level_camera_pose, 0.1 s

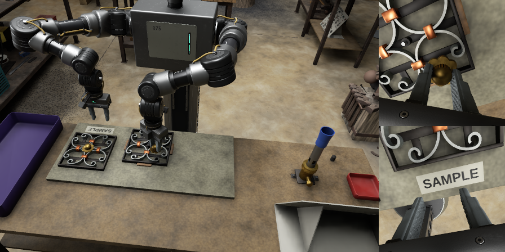R -377 841 946, 0 100 0, -100 0 10, 51. L -118 846 780, 0 100 0, 75 0 -66, 27. Base. Camera 1798, 2 68 73, 100 -2 0
R406710486500600500400500510051 L470712445500600500575500434027 B500500500

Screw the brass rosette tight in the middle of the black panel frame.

R406710486499600500400500510051 L464712456500600500581500441016
